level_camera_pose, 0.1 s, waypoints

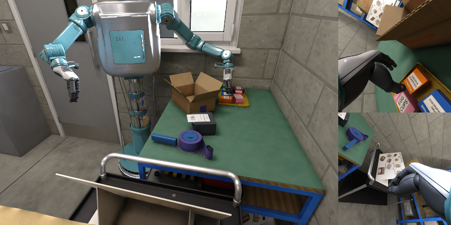R -405 317 694, 0 94 -35, 76 -22 -62, 0, tips 15 41 124, 22 51 125, 5 50 125. L 379 484 1143, 22 97 -5, 27 -1 96, 59, tips 15 -10 125, 21 -84 125, 4 -84 125. Base. Camera 1409, -1 49 87, 100 3 0
R399579423500594465576478438000t500500500i500500500m500500500 L595621536522597495527499596059t500500500i500500500m500500500 B500500500

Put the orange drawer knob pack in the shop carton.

R399579423499594465576478438001t501503499i499498499m499500499 L595625538524597493528500596060m500500501
